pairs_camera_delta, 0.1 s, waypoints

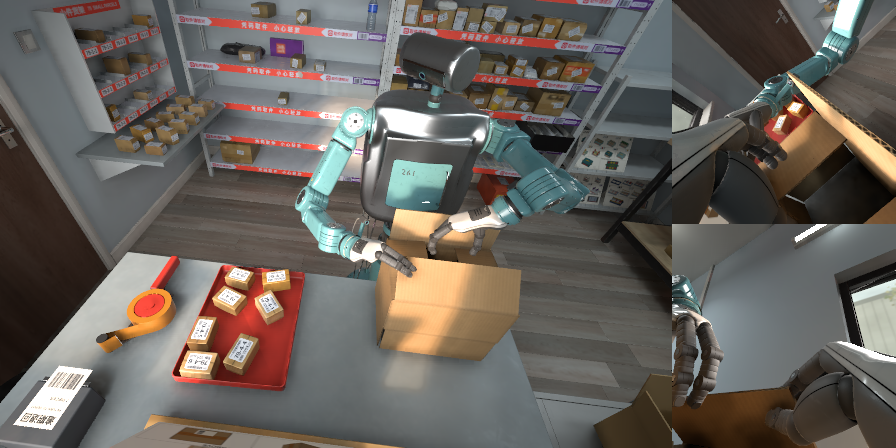R 164 103 699, 86 51 -9, 0 -17 -98, 0, tips 17 41 123, 21 54 126, 5 54 125. L 281 59 734, -7 75 66, 99 10 -1, 81, tips 15 0 124, 21 -95 125, 4 -96 125. Base. Camera 797, 6 -75 -66

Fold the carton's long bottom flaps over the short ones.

R: position x=+0 y=+6 z=+3 rotation rx=+0.0 ry=-0.4 rz=-0.3 thumb thumb_x=+2 thumb_y=+22 thumb_z=-10 index index_x=-1 index_y=-24 index_z=-12 middle middle_x=+0 middle_y=-7 middle_z=-3 | L: position x=-2 y=-28 z=-16 rotation rx=+0.4 ry=-4.8 rz=-0.9 grip=-14 thumb thumb_x=+0 thumb_y=-6 thumb_z=+1 index index_x=+0 index_y=+5 index_z=+0 middle middle_x=+0 middle_y=+3 middle_z=+0 | base forward=+0 left=+0 turn_left=+0.0
